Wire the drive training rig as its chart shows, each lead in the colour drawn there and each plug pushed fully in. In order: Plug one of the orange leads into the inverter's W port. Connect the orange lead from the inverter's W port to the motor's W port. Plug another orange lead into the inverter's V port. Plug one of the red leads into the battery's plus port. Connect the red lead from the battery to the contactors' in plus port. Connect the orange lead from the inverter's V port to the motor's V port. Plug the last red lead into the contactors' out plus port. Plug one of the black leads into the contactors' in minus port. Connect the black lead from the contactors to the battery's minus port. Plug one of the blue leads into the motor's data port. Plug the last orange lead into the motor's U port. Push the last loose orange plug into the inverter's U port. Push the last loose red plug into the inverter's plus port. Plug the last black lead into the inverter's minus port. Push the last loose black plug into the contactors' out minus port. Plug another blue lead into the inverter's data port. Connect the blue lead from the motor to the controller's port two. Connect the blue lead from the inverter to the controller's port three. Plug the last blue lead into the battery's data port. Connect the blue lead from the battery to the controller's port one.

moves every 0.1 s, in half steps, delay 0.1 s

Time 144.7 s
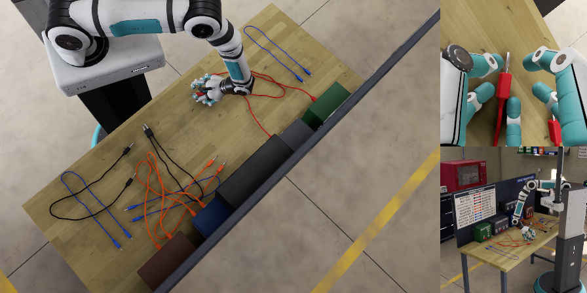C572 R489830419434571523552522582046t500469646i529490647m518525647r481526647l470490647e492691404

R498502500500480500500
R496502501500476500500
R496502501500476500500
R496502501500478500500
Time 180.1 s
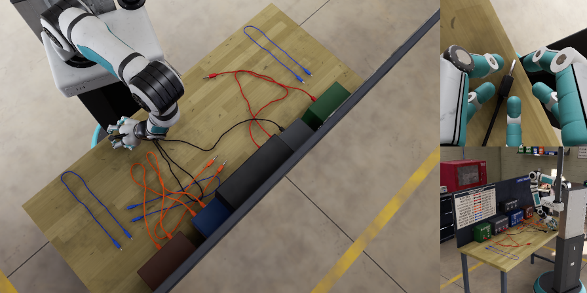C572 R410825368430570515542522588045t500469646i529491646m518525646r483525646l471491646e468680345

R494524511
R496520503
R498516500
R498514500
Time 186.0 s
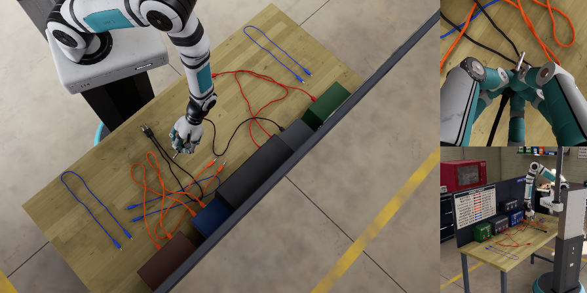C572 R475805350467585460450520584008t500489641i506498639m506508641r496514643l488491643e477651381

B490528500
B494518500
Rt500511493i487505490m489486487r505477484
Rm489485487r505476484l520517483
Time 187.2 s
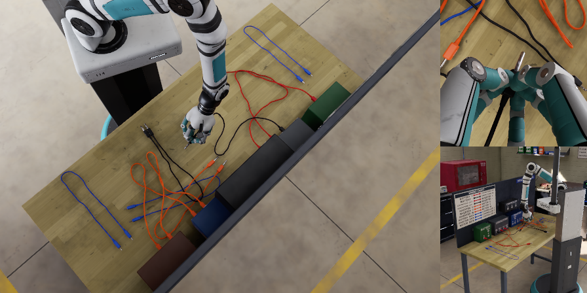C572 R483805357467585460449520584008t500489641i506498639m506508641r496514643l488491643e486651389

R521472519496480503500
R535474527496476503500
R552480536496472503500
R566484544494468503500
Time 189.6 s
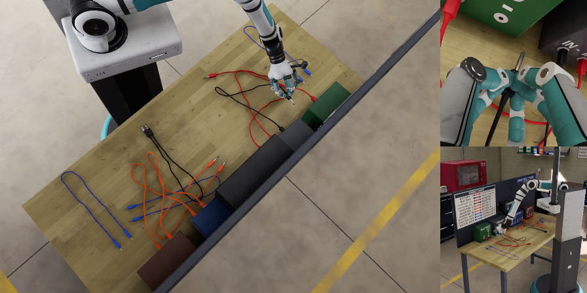C572 R580816409539570440408522466008t500489641i506498639m506508641r496514643l488491643e502684434

R536540494499480496500
R521532491500486498500l521519481
R507516493
hold
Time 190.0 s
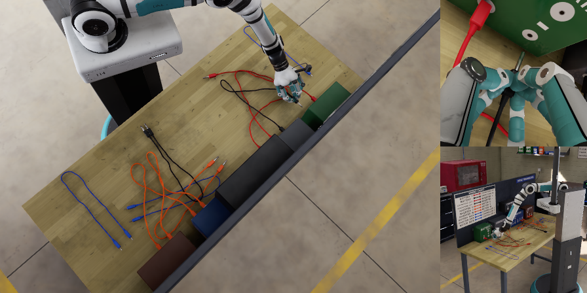C572 R588825409547569445414522454008t500489641i506498639m506508641r496514643l488491643e504695433

R498498498
hold
Rt500515489i483506485m486481482r507471478l525520475
R503498491t500517487i479507481m484479478r509468474l528522471
R508500485t500518487m484478478l529522470
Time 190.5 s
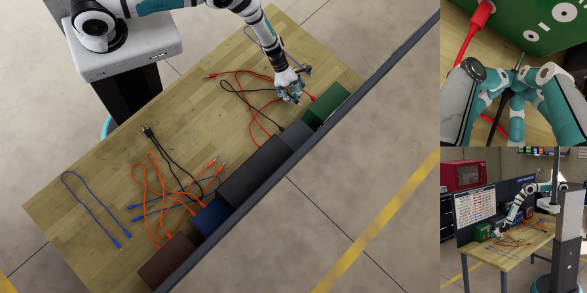C572 R588825409547569445414522454007t500489641i505498639m506508641r496514643l488491643e504695432

R511500482i479507481m484478477r510468473
R510498484l529522469
R510496486r515471473l529516472
R506498489
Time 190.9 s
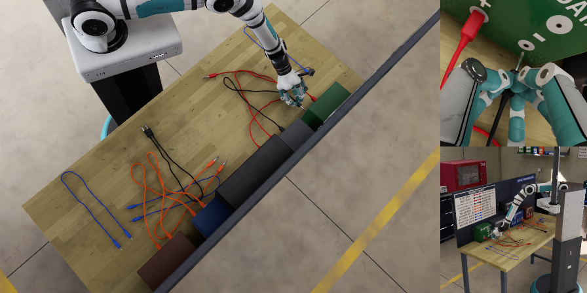C572 R591825405547569445414522454007t500490641i505498638m506508641r496514643l488491643e505697430

R505498491l529516473
R505498493t500512492i485505488m487482484r511476481l524514480
R505498493t500509494i488504491m490486488r509480485l520513484
R505498493
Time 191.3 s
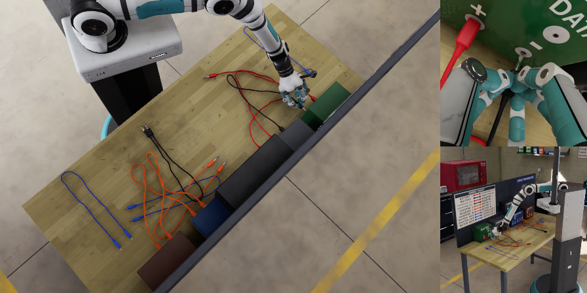C572 R593825403547569445414522454007t500490641i505498638m506508641r496514643l488491643e505698428

R506498489500500498500t500512492i485505488m488483484r511476481l523514481
R508500487497500496500t500512492i486505489m488484485r510477482l522514482
R510498486t500510493i488504491m490486487r509479484l520513484
R512498486498500498500t500511492i487504489m489484486r510478482l522514482
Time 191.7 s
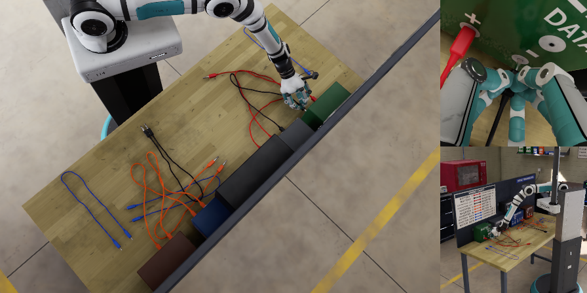C572 R595825401548567444414523454007t500489641i505498638m506508641r496514643l488491643e505699427

R514498484498500498500t500514490i484506486m487482482r512475479l525515478
R513498482t500516488i481506483m485479479r514473475l528516475
R517496479t500517487i479507482m484478477r515471473l529516473
R517496479500500498500
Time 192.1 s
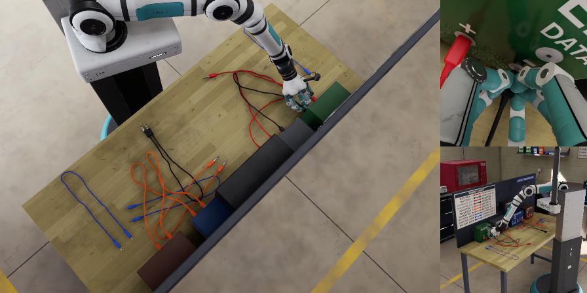C572 R597825399548567443414523454007t500490641i505498638m506508641r496514643l488491643e505701426

R514498484
hold
R510496488t500516488
hold
Ri481506483m485478478r515473474l529515474
R505496491t500508494i490503491m491485487r510480483l520511483
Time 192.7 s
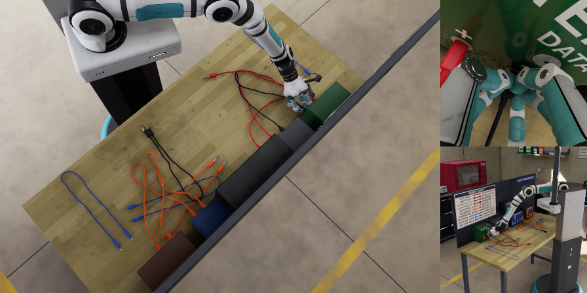C572 R598825398549567443414523454007t500490640i504499637m505509640r496514643l488491643e505702425

R501496496t500492502i509497503m503502500r498497497l500504497
R500496498t500481506i523492509m512515506r488511504l485498503
R498494500t500481506i524493509m512516506r487513504l482498504
R493492505i525493509m509513505r486513505l482498505
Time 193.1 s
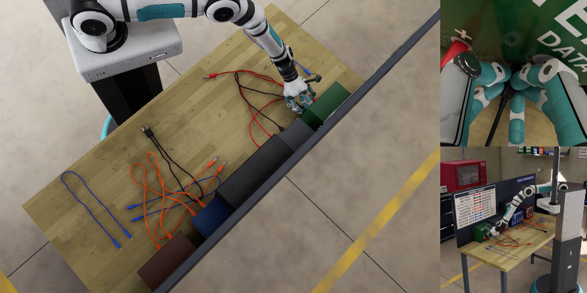C572 R597825398549566443414523454026t500477644i510496639m512516644r491519644l481490644e505702426

R491488506i525493508r492505502l491501502
R487486508i523492506r497500500l498501500
R484480513i520493504
R477468520i515495503r501499500
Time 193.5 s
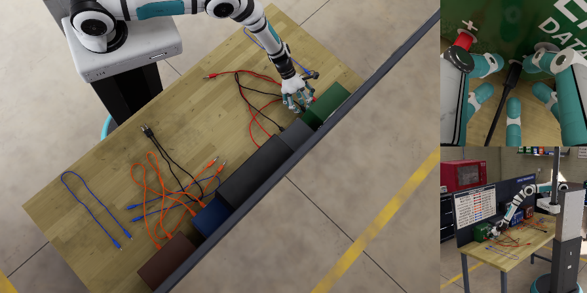C572 R595823401549566443415524454046t500469647i531490647m518525647r481526647l469490647e505699427

R472460527
R472456527i495501499
R475460522i489503498
R486476512i489503498
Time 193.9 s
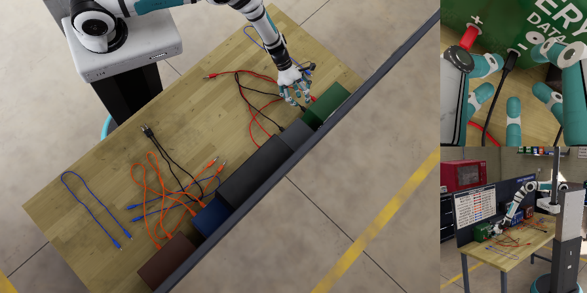C572 R590815406549566443415524454046t500469647i538488648m518525647r482525647l470490646e504689431

R494492503
hold
hold
R487492506500506500500t500502500i498501500m499498500r501498500l501501500
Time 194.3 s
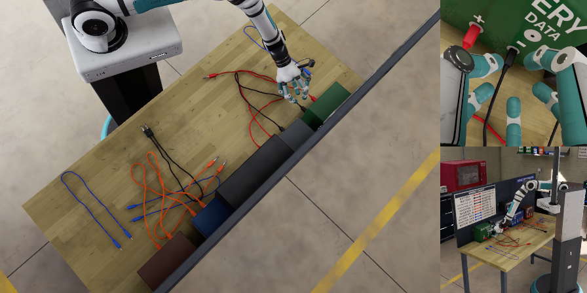C572 R589814407549566443415523454046t500469647i530490647m518525647r482525647l470490646e503686432

R471486511500512500500i498501499m499499499r501498499
R456482505500518500500t500507497i490503496m494492496r506492496l509503497
R442482495500524500500t500501500i499501500m499499500r501499500l501500500
R430482481502528502500t500502500i499501500m499499500r501499500l502500500
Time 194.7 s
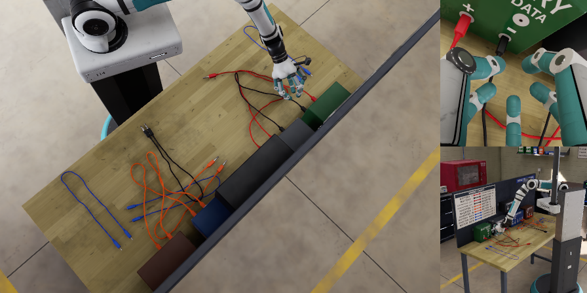C572 R582811408543566438410524463036t500474645i525492645m515521645r485521645l474492645e502683434

R420482466502530502500t500506498i493503497m495494497r505494497l508502497
R416484455500530502500t500499501i501499501m501502501r499502501l499500501
R417486448500530502500i503499502
R419488446502530502500
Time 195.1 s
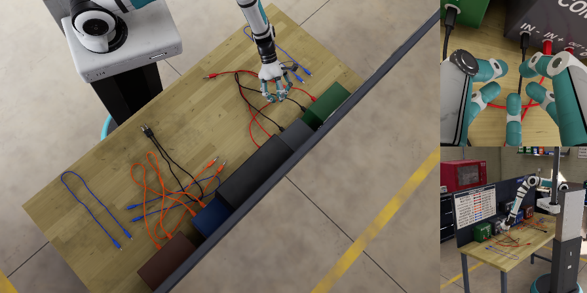C572 R564808400528567432404523484033t500475646i523493645m514520645r486520645l476492645e500675433

R420490444502528500500t500498500
R422492441500528500500
R422492440500528502500
R421492438500528502500
